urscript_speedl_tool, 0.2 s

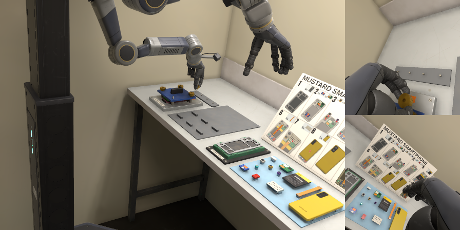R 278 298 990, 0 100 0, 86 0 52, 96, tips 15 -12 123, 21 106 124, 4 106 125, -13 107 122, -28 104 102. L 171 588 1611, 1 100 0, -30 0 -95, 18, tips 15 -30 124, 24 -63 125, 5 -64 125, -10 -42 56, -22 -41 51. Base. Camera 679, 4 42 91, 99 -10 0

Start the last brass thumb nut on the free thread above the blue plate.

speedl(in_tool([-0.001, 0.003, 0.001, 0.00, 0.00, 0.00]), a=5) # right
rq_move(0) # right
set_thumb([0.000, 0.000, 0.000]) # right
set_index([0.000, 0.000, 0.000]) # right
set_middle([0.000, 0.000, 0.000]) # right
set_ring([0.000, 0.000, 0.000]) # right
set_little([0.000, 0.000, 0.000]) # right
speedl(in_tool([-0.143, 0.150, -0.017, 0.02, -0.01, -1.96]), a=5) # left
rq_move(246) # left
set_thumb([0.000, 0.000, 0.000]) # left
set_index([0.000, 0.000, 0.000]) # left
set_middle([0.000, 0.000, 0.000]) # left
set_ring([0.000, -0.006, -0.004]) # left
set_little([0.000, 0.000, 0.000]) # left
set_base([0.000, 0.000, 0.00])
